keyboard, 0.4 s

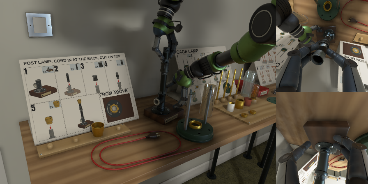R 169 389 899, -42 90 -9, 67 23 -70, 60, tips 0 -39 145, 12 38 146, -12 38 147. L 120 168 850, 18 98 12, -79 22 -58, 18, tips 0 18 145, 12 -16 146, -12 -16 146. Base. Camera 451, 2 36 93, 100 -5 0

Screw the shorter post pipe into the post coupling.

R> z12 L> w2 e49 x15
